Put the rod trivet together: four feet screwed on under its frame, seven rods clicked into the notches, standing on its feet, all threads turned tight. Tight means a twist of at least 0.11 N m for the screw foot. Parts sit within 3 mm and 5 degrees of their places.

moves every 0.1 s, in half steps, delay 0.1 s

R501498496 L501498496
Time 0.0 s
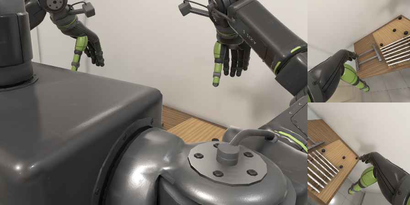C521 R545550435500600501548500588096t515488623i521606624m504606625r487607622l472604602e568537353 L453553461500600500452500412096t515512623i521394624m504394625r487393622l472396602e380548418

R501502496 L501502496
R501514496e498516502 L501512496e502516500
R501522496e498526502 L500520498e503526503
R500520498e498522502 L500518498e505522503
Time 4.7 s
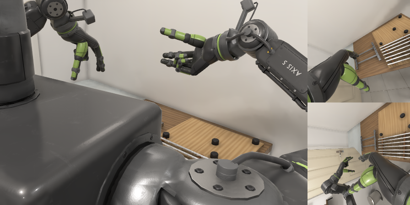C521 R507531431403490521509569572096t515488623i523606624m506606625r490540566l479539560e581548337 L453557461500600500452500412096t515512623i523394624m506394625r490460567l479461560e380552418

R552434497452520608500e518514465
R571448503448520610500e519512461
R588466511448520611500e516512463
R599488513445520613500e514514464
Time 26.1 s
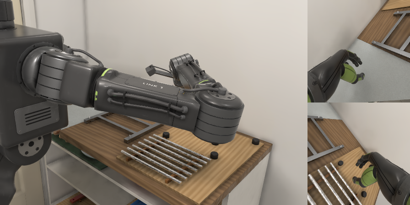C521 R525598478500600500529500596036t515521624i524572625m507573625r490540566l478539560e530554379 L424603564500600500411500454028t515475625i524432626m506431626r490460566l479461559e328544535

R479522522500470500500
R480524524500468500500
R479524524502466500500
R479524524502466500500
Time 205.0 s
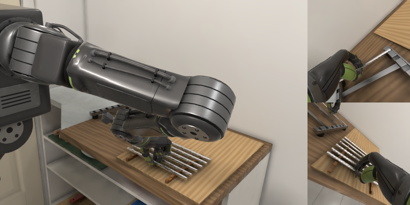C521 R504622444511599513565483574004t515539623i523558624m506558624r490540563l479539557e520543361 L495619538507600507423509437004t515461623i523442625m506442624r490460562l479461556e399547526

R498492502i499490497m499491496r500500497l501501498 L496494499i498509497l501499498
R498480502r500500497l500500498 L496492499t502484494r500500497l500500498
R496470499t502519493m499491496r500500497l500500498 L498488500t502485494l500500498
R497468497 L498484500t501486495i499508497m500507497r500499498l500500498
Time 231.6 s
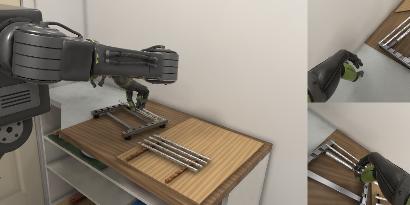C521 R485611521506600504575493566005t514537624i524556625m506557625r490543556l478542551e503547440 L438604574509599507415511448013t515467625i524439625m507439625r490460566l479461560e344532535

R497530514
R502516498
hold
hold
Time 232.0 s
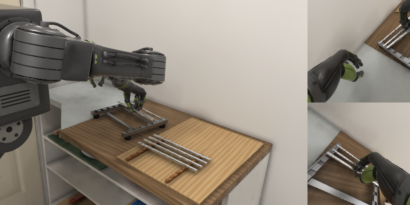C521 R482616530505600504576494565005t514537624i523556625m506556624r490543556l478542551e497549445 L438604574509599506415511448013t515467625i524439625m507439625r490460566l479461560e344532535

hold
hold
hold
R501496496 L501498494
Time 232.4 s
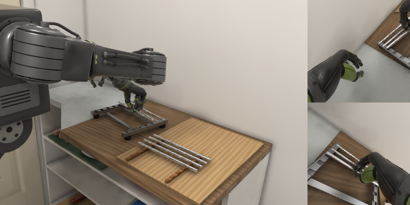C521 R483616529505600504576493565005t514537624i523556625m506556624r490543556l478542551e497550445 L438604574509599507415511448013t515467625i524439625m507439625r490460566l479461560e344532535

R503496495
hold
Rt501515495i499493498m500493497 L501498496
hold
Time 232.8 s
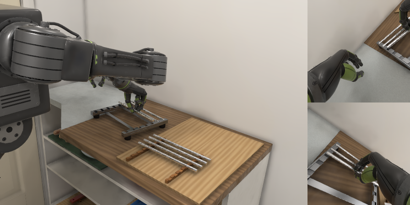C521 R483616529505600504576493565005t514537624i523556625m506556624r490543556l478542551e498549444 L438604573509599507415511448013t515467625i524439625m507439625r490460566l479461560e344532535

R498498498
R498504500500502500500t501514495
R498508502t500513496i499494498m500493497
R496510501t500512496i499495498m500494497
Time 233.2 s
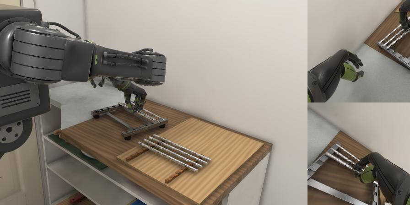C521 R483617529505600504577493564005t514537624i524556626m506557625r490543556l478542551e497550445 L438604573509599507415511448013t515467625i524439625m507439625r490460566l479461560e344532535

R498510500t500511496
R501508496i499496498
R503506495t501510497m500495498
Rt501513496m499494498
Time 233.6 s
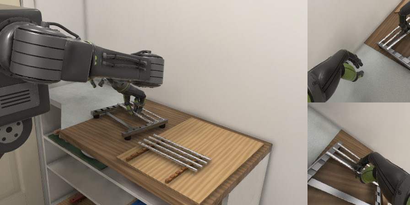C521 R482619530505600504577493564005t514537624i524556625m506557625r490543556l478542551e496551445 L438604573509599507415511448013t515467625i524439625m507439625r490460566l479461560e344532535

Rt501515495i499494498m499493497
R500498498
Ri499493498m500492496
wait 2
R498498498t500507498i499497499m500496498
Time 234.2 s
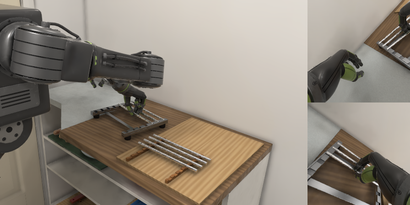C521 R483619530505600504577493564005t514537624i524556626m506556625r490543556l478542551e496552445 L438604573509599507415511448013t515467625i524439625m507439625r490460566l479461560e344532535

Rt500501500i499500500m499500500
Rt500498500i500502500m499502500
R500494498t500497500i500504500m500504500
R501474496
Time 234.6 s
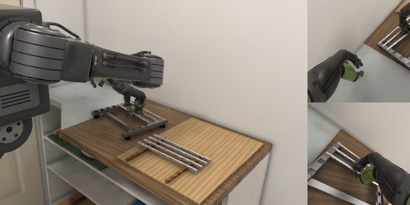C521 R482619530505600504577493564008t514534624i524558626m506558625r490543556l478542551e496552445 L438604573509599507415511448013t515467625i524439625m507439625r490460566l479461560e344532535

R504454491m500502500 L503498495
R511454468502498498500t501499500i500501500m500501500r500499504l501498503 L517498477502500498500
R523468440r500499503l501497504e550476458 L536500457502498498500
R534482415502496498500r500498506l500499504e562480438 L554504438503496497500
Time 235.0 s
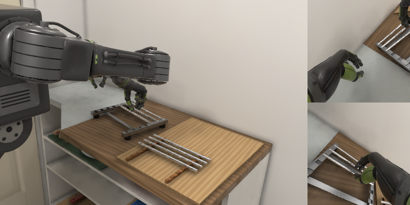C521 R484612526506600505576492565013t514533624i524561626m506561625r490542558l478541553e500548443 L441604571510599507415512448013t515467625i524439625m507439625r490460566l479461560e345533535

R540494400502494498500r500499504l500499502e566488420 L569504427503494497500
R541500394502494498500l500500502e562494411 L572508419503494497500
R539498396503494497500r500500502e554490409 L572506421505494495500
R539498396501492496500r500500502l501500502 L570508421503492495500
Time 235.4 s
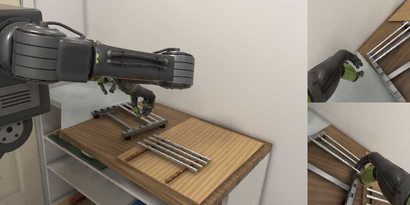C521 R492610505507599508573489567013t515533624i524561626m506561625r490541562l478539556e514545426 L455606555512599510418515445013t515467625i524439625m507439625r490460566l479461560e353538537

R539498396500494498500r500500502 L572506421503492497500
R539500394502494498500r500500502l500500502 L572506421503494497500
R539500394503494497500r500500502l500500502e526486387 L572506421503494497500e585526487
R539500396503494497500e516482385 L567508424503494497500e583524483
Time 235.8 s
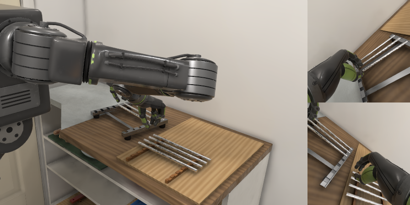C521 R501610482510599510569486571013t515533624i524561626m506561625r490541565l478539558e523544403 L471608538514598512422519441013t515467625i524439625m507439625r490460566l479461560e369545536

R538498398502494498500e506482377 L559514433505494497500e576530477
R538500398500494498500e495484370 L535530458503496497500e549532480
R535502403501494496500e485484378 L514542483e524528485
R522520433e486494421 L501542496
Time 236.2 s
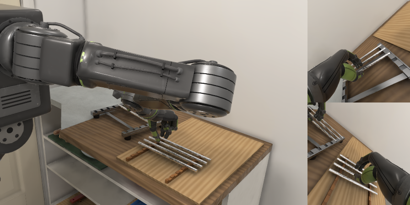C521 R510611460511599513566483573013t515533624i524561626m506561625r490541566l478539559e524540376 L482613526516598515424522438013t515467625i524439625m507439625r490460566l479461560e384551532

R509538467500498498500 L496534499
R502530490500498500500 L498530502
L496536501
L492536498
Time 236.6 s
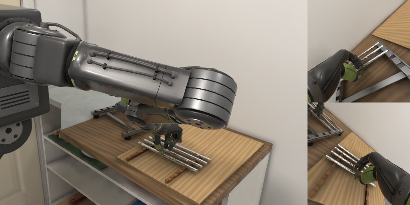C521 R512616453512598514564482575013t515533624i524561626m506561625r490541566l478539559e522540366 L483617526518597516424524439012t515467625i524439625m506441623r490460566l479461560e385555530

Lm500496505
Lm500495506
Lm500494507
Lm500493507
Lm500492508
R499500504 Li500498501m500491508
R500500508 Lm501490508
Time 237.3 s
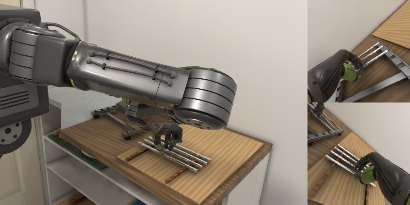C521 R512616453512598514564482574013t515533624i524561626m506561625r490541566l478539559e522540366 L483618526519597517425525439011t515467625i524440625m506443622r490460566l479461560e385556530

Lm501489508
Lm501488508
Li500501499
Lm501487508
R500502502 L490534500m501486508
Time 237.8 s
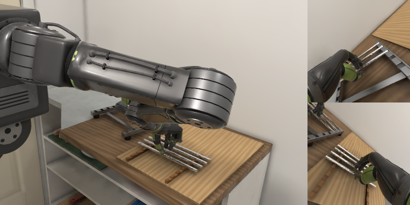C521 R512616454512598514564482575013t515533624i524561626m506561625r490541566l478539559e522541367 L483617526518597517425525439012t515467625i524438626m506443623r490460566l479461560e385556530

R500514502 L490518500
R498526502500502500500 L490502500m502486508
R498526502 L493492503m502487507
R498518500 L497484505m501488505
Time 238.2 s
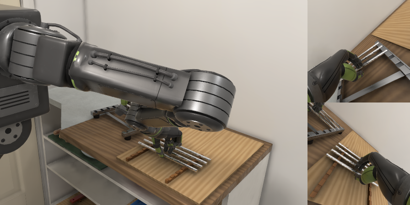C521 R512620454512598514565482574013t515533624i524561626m506561625r490541566l478539559e522542367 L482616526517597516424523439013t515467625i524439625m507439627r490460566l479461560e385555530

L499482504m501489503e503482505
L500484502497500503500m499506496e505482503
L506490509491500512500m499510494e518480500
Rm500501501 L515500517484500517500m499509495e527478498
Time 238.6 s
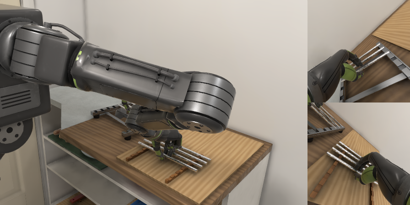C521 R512622454512598514565482574013t515533624i524561626m506561625r490541566l478539559e522543368 L483614527514598513424519438016t515467625i524439625m507433629r490460566l479461560e385552531

L512514513489502512500
R498498502 L501526504
L496524499500500500500
L496514499
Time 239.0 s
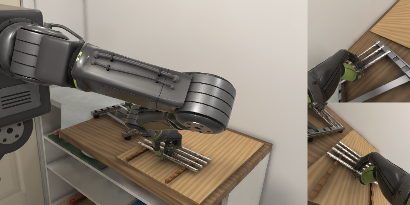C521 R512622454512598514565482574013t515533624i524561626m506561625r490541566l478539559e522543368 L485618529507600507422510438013t515467625i524439625m506439625r490460566l479461560e389551530

L496506499
hold
hold
hold
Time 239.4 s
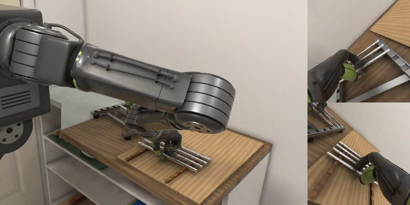C521 R512622454512598514565482574014t515533624i524561626m506561626r490541566l478539559e522543368 L484619529507599507422510438013t515467625i524439625m506439625r490460566l479461560e389552530

R498498500
hold
R497498497m501500500
hold
R498498498
hold
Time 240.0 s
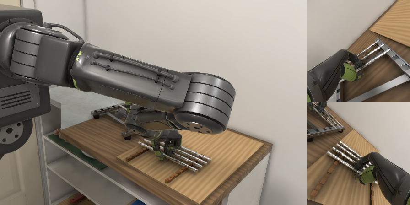C521 R512622453512598514565482574014t515533624i524561626m507561626r490541566l478539559e522543368 L484619529507599507422510438013t515467625i524439625m506439625r490460566l479461560e389552530

Rm499500500
hold
Rt500505500i500495500m500495500 Lt500499499i500501500m500501500
Lt500493498i500502500m500503499r500500499l500500499
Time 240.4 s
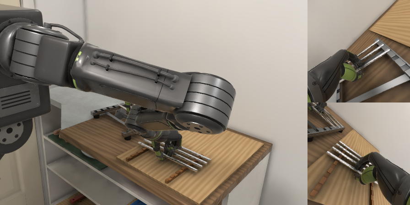C521 R512622453512598514565482574014t515533624i524561626m506561626r490541566l478539559e522543367 L484619529507599507422510438013t515467625i524439625m506439625r490460566l479461560e389552530

R498498502t500501499i500499499m500499499 L498500500t501485495i499506498m499507497r500500497l500500498
Rt501506498i499498498m499498498r500500499l501500499 Lt502479493i498509497m499510496l501500497
Rt502513495i498495498m499495497r500500497l501500497 Lt502482493i498509497m499509496r500500497
Rt502519493i498491497m500492496 Lm500509496r500500497l501499497
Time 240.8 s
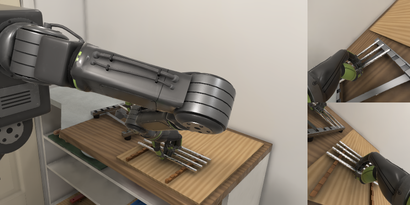C521 R512622454512598514565482574008t515536624i524558625m506558625r490541566l479539559e522543368 L485619529507599507422510438005t515461623i523441625m506441624r490460564l479461558e389552530

Rt502518493i498490497m500491496r500500497l501500497 Li499509497r500500497
Rt502518493i499489496m499490496r500500497 Lt502484494i499508497r500500497l500500498
R498494500l500500498 Lt502485494m499508496r500500497l500500498
R498482500t502519493r500500497l500500498 L498494500t502487495i499507498m499507497l500500498
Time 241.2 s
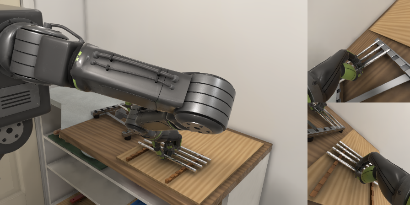C521 R512622454512598514565482574004t515538623i524557625m506557625r490540561l479539555e522543368 L484619529507599507422510438004t515461623i523441625m506442624r490460560l479461554e389552530

R498472500l500500498 L498490500t501488495i499506498r500499498l500499498
R496468501 L498488502t501488496r500499498
R496470499r500501497l500501498 L498486502t501489496m500506497l500499499
R496480499 L498486500m500507497r500499499l500499499
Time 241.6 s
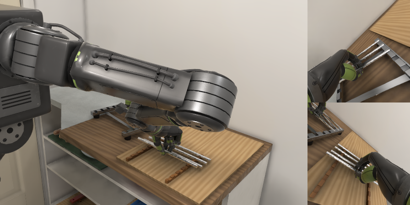C521 R512617454512598514565482574004t515538624i524557625m505557625r490540559l479539553e522542366 L485619529507600507422510438004t515461623i523442625m506442624r490459557l479460552e389552530

Rt502518493i498491497 Lt501491497i500503499m500503499
Lt501500500i501499501m500499501r499498499
Rt502517494m500492496r500501499l500501499 Lt500503501i501498501m500498501r499499501l500500501
R498496500 L496496499
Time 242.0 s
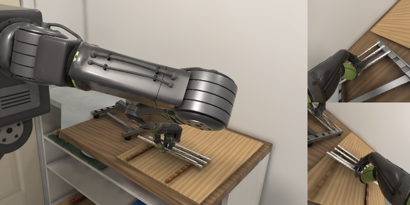C521 R512616454512598514565482574004t515537624i524557625m505557625r490541557l479540552e522541365 L485617529507599507423510438000t516455621i523444624m506445623r490458556l478459551e389551530

L494474501t500504501i500498500m500498501r500502502l500500502
R498492502t501516494i498492497r499501499l500501500 L486454509t500508502i500497500m500496501r501503504l500500503
R494476507t501515494m500493496e505488507 L462456535500502500500t500509502i500496501m500495501r500500505l500501504e459468520
R486462519i498493497 L437470556500506500500r500500505e429468526
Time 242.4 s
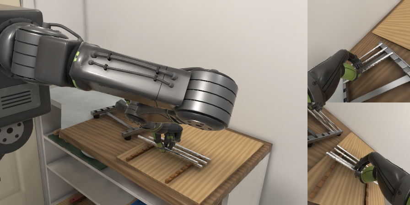C521 R512615454512598513565482574005t515537624i524557625m506557625r490542556l478542551e522541365 L483611530507599507422510438005t515462623i523441624m506442624r490460560l478459554e387549531

R471470551498502502500t502514495r500501500 L424480570500508498500r500500504e417474523
R459488577495506503500t502515494i499492497 L421488573500506498500r500501503l500500502e417478517
R454496590498506502500t502518493i499491496m500492496 L421490573500506500500r500500502
R452498592498506502500t502519492 L423488572500506500500
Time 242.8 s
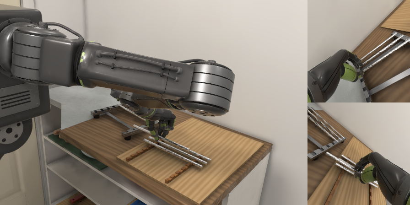C521 R506610466510599512567484573005t515537624i523556625m506557624r490543556l478542551e524540378 L467608546508599508420511442012t515466624i523439625m506439625r490460565l478460557e370543536

R452498590498506502500t502520492i498490496m499490496e488516624 L422486569500506498500l501501502
R453496588497506503500e482510615 L422486569500508498500
R453494588497506503500e473510609 L422486569500508500500l501501501
R452496590498506502500e465510605 L427488566500506500500
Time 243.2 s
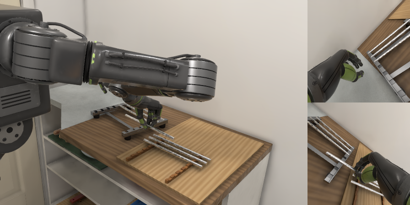C521 R496610486509599509571488570004t514537624i524556625m505557625r490543556l478542551e522544404 L450606561509599507416511446013t515467624i523439625m506439625r490460566l479461560e353538537

R454496590500506502500e459510598 L441490555500504500500
R455498588500506502500t502519493m500491495e451510594 L455492539500504500500
R455496588498506502500 L477494520
R455496586497506503500 L493496505
